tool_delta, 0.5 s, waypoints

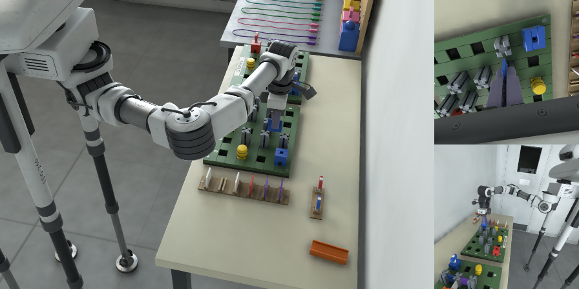R 166 872 1016, 1 100 0, -23 0 -97, 3. Base. Camera 1807, 0 69 73, 100 0 0

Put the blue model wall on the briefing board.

R502500519500500500497 B500500500
